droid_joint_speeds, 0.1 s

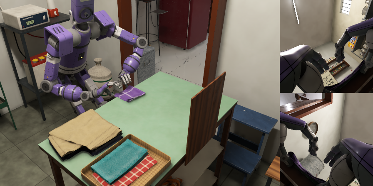R joints 17 19 -18 110 -21 26 22, 464 -44 824, 84 47 -27, 12 33 94, 52, tips 15 14 125, 21 80 125, 4 81 126, -13 81 122. L joints 86 46 -117 110 -91 -72 124, 464 38 824, 85 -46 -27, -12 33 -94, 52, tips 15 -13 124, 22 -80 125, 4 -80 125, -13 -81 122. Torso joints 348. Base. Camera 1569 -1061 1766, -56 62 -54, 75 66 -2

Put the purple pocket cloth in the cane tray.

[0.01, 0.02, -0.02, 0.05, 0.01, -0.08, 0.05, 0.46, 0.000, 0.000, 0.000, 0.000, 0.000, 0.000, 0.000, 0.000, 0.000, 0.000, 0.000, 0.000, 0.04, 0.04, 0.02, 0.08, 0.08, 0.07, -0.01, 0.46, 0.000, 0.000, 0.000, 0.000, 0.000, 0.000, 0.000, 0.000, 0.000, 0.000, 0.000, 0.000, 0.000, 0.000, 0.000, 0.00]
